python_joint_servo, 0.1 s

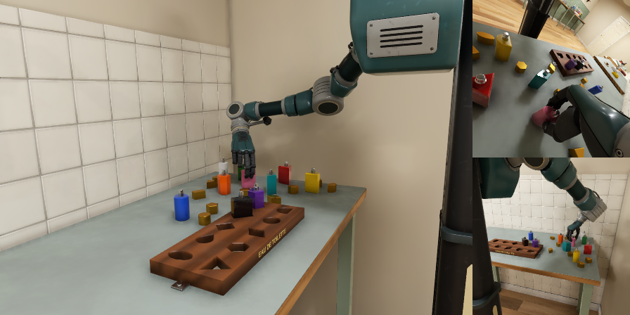R joints 44 36 -41 55 83 -101 -120, 511 -269 50, 0 0 -100, -60 80 0, 22, tips 15 28 124, 23 66 125, 6 65 125, -10 40 61, -21 40 55. Torso joints 844. Base. Camera -20 734 316, 49 -85 -18, -87 -49 -3
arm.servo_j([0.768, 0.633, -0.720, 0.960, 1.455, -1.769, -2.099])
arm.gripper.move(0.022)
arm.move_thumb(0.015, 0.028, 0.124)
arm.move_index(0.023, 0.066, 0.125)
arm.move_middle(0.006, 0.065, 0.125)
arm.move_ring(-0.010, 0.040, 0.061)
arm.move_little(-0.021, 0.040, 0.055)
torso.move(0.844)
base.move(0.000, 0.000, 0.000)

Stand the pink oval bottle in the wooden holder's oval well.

arm.servo_j([0.766, 0.635, -0.719, 0.968, 1.456, -1.769, -2.094])
arm.gripper.move(0.007)
arm.move_thumb(0.018, 0.055, 0.114)
arm.move_index(0.021, 0.052, 0.121)
arm.move_middle(0.006, 0.051, 0.120)
arm.move_ring(-0.010, 0.040, 0.059)
arm.move_little(-0.020, 0.040, 0.054)
